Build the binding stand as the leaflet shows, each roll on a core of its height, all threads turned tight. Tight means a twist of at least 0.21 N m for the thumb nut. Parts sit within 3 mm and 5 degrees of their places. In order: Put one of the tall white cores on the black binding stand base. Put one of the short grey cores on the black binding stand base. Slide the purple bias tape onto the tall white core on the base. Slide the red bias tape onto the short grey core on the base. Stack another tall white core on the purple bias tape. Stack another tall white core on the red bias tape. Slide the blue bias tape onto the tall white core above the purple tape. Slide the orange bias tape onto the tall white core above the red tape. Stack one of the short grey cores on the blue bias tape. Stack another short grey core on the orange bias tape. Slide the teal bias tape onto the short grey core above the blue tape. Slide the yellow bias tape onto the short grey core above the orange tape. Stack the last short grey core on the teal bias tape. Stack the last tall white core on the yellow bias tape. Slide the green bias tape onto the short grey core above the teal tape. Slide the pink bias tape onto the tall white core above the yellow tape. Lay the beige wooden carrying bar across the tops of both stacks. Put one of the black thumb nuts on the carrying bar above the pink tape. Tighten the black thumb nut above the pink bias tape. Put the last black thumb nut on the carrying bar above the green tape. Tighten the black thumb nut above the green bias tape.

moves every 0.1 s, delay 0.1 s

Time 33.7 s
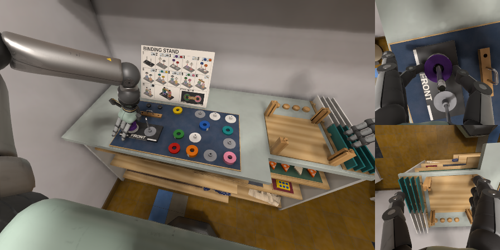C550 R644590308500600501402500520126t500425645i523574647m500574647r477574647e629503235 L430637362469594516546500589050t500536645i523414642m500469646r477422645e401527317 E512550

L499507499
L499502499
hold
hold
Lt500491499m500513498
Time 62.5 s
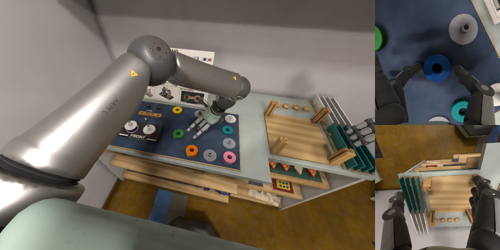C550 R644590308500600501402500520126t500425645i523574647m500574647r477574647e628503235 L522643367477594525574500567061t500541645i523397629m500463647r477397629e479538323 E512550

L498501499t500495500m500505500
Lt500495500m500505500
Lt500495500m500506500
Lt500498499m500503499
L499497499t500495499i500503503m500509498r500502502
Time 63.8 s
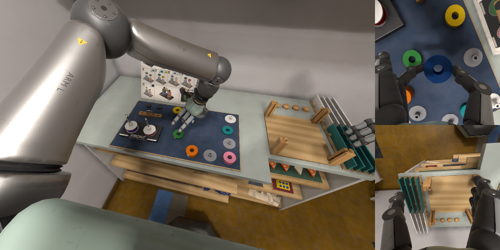C550 R644590308500600501402500520126t500425645i523574647m500574647r477574647e628503235 L500626366475594524569499573049t500535645i523410639m500469646r477411640e459524326 E512550

L449480496499494500500i500504503r500505503e461478494
L449480496500494500500
L449481496500494500500i500501501r500503502
L449482497499494501500i500498499r500503501
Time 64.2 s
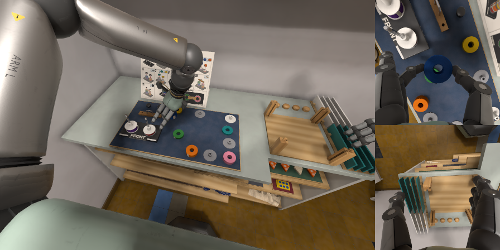C550 R644590308500600501402500520126t500425645i523574647m500574647r477574647e628503235 L475617364474594521561499579049t500535645i523413642m500469646r477416643e435512322 E512550

L448485497499494501500
L447490496500494500500e460494488
L446494496500494500500r500503501
L447496496500494500500r500504502
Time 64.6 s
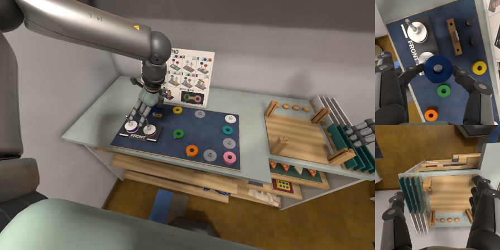C550 R644590308500600501402500520126t500425645i523574647m500574647r477574647e628503235 L452612363471594518554500584049t500535645i523411640m500469646r477419644e416510316 E512550

L449499497500495500500
L453500497500495500500
L464500497500496501500
L476499498500497501500e489500493
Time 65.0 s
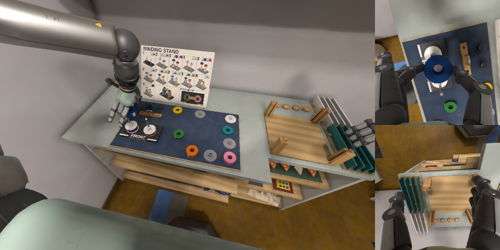C550 R644590308500600501402500520126t500425645i523574647m500574647r477574647e629503235 L434612362471594516548500588049t500535645i523411640m500469646r477422645e404512311 E512550

L489499499
L497499499
hold
hold
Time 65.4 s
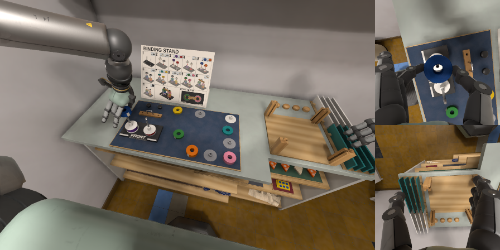C550 R644590308500600501402500520126t500425645i523574647m500574647r477574647e628503235 L429612362470594516546500589049t500535645i523411640m500469646r477422645e400511309 E512550

L499508499
L499517498
L499526499
L499530500
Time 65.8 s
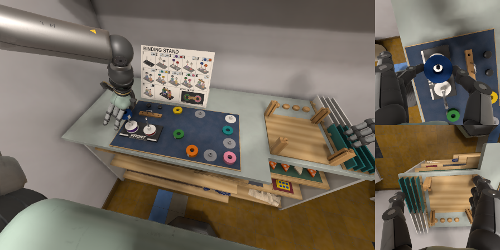C550 R644590308500600501402500520126t500425645i523574647m500574647r477574647e629503235 L430619362469594516546500589049t500535645i523411640m500469646r477422645e401515311 E512550

L499526499
L500520499
L500516498
L500514499e497516506
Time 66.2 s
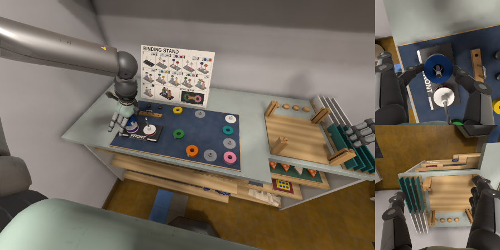C550 R644590308500600501402500520126t500425645i523574647m500574647r477574647e629503235 L429628362469594516546500589049t500535645i523411640m500469646r477422645e402519314 E512550

L499512499
L499510499
L499505499
hold
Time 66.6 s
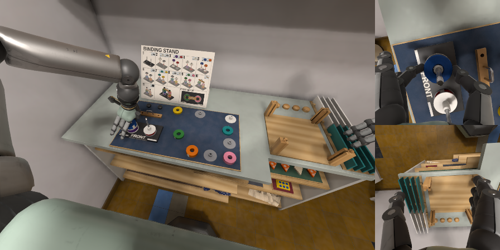C550 R644590308500600501402500520126t500425645i523574647m500574647r477574647e629503235 L430633362469594516546500589049t500535645i523411640m500469646r477422645e401524316 E512550

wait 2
Lt500491498m500513497
L499499500t500497500m500504500
Lt500501500m500499500
hold
L500499499t500501500
L500498499t500501500m500500499
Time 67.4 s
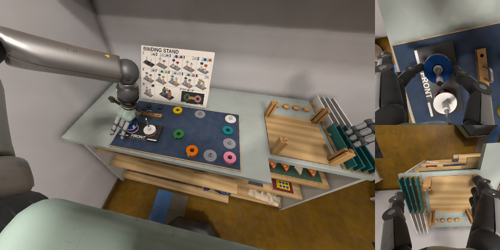C550 R644590308500600501402500520126t500425645i523574647m500574647r477574647e629503235 L429633362469594516546500589052t500537645i523411640m500467647r477422645e401525316 E512550

L502491498t500503500m500498500
L507484496t500507500i500495497m500492500r500492496
L520484490t500510500i500493495m500489500r500486492
L533489484500501500500t500510500i500491493m500489500r500481488
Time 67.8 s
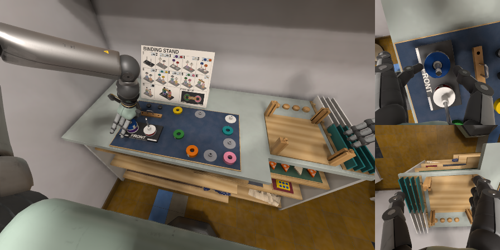C550 R644590308500600501402500520126t500425645i523574647m500574647r477574647e629503235 L434628360470594516546500589065t500543645i523408638m500460647r477416642e403522316 E512550

L542495481r500487491
L546501479500501500500t500503500i500493494r500489492e538497515
L546504479i500493494r500493495e540498514
L546504479500501500500e542498513
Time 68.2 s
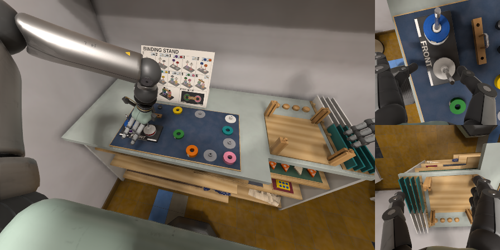C550 R644590308500600501402500520126t500425645i523574647m500574647r477574647e628503235 L451628353470594517548500588077t500548645i523402634m500454647r477400632e413520320 E512550

L546504479499502500500r500499499e548492509
L546504479r500499499e550492506
L547503479500501500500r500498498e547499505
L547503479500501499500e545503503
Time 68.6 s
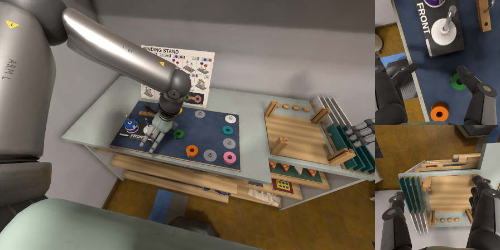C550 R644590308500600501402500520126t500425645i523574647m500574647r477574647e628503235 L475630343470594517549500587077t500548645i523397629m500454647r477399631e438518325 E512550

L546504479500502499500e550497497
L545504480e550497494
L543503481500501500500e544503494
L539503482e538507495
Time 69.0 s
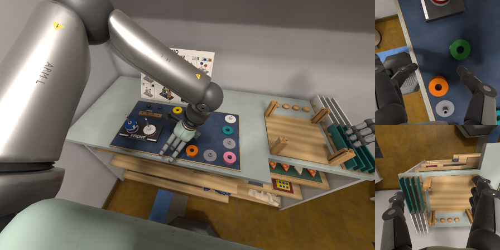C550 R644590308500600501402500520126t500425645i523574647m500574647r477574647e628503235 L493631335470594518551500586077t500548645i523397629m500454647r477399631e455517323 E512550

L529503486
L518502491500501499500
L508500495
hold
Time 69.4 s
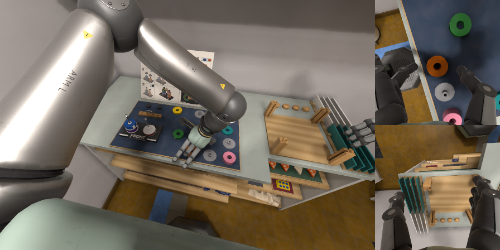C550 R644590308500600501402500520126t500425645i523574647m500574647r477574647e628503235 L505633330471594518552500585077t500548645i523397629m500454647r477399631e467519322 E512550

hold
hold
L499505500t500499500m500502500r500498498
L499512500t500496500m500505500
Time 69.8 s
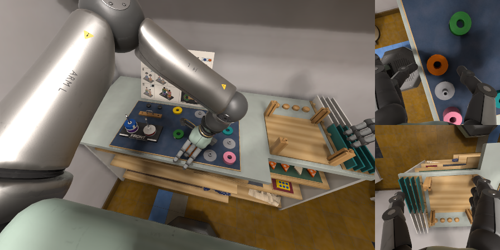C550 R644590308500600501402500520126t500425645i523574647m500574647r477574647e628503235 L505633330471594518552500585077t500548645i523397629m500454647r477399631e468519321 E512550

L499517499m500505500
L500518499t500496500m500505500
L500515499m500505500
L499510499t500496500m500505500
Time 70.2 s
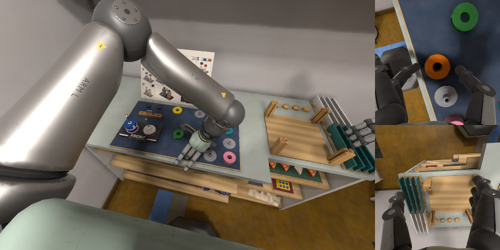C550 R644590308500600501402500520126t500425645i523574647m500574647r477574647e628503235 L505640330471594518552500585068t500545645i523397629m500459647r477400632e470524323 E512550

L498506499t500496500m500505500
L498503500t500495500m500505500
L499501500t500495500m500505500
L499501499t500495500m500505500
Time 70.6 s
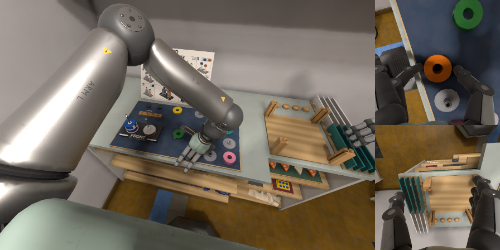C550 R644590308500600501402500520126t500425645i523574647m500574647r477574647e628503235 L505643330471594518552500585058t500540645i523397629m500465647r477400632e471527323 E512550

Lt500495500m500505500
Lt500495500m500505500
Lt500498499m500503499
L499498499t500494499i500502502m500510498r500500499
L498490500t500490498i500506505m500516496r500503503
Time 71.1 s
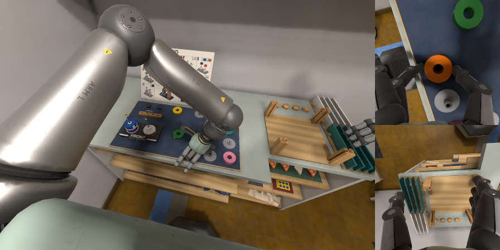C550 R644590308500600501402500520126t500425645i523574647m500574647r477574647e628503235 L505643330471594518552500585052t500537645i523397629m500468647r477400632e471527323 E512550

L495480502t500489498i500508507m500517496r500506505
L486472506500502500500t500488498m500517496r500506504
L475468510500505500500i500506505r500506504e473473496
L468468514500507500500t500488498i500506504r500505503
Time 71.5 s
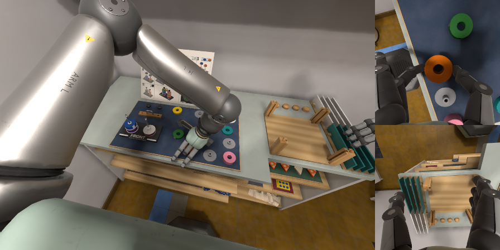C550 R644590308500600501402500520126t500425645i523574647m500574647r477574647e628503235 L501634332471594519554500584050t500537645i523405636m500469646r477408637e466521323 E512550

L464471517500509500500i500505504r500507504
L462473519500510500500i500504503r500507504
L461474519500509500500i500505503r500507504
L461475519500509500500i500502501r500506503
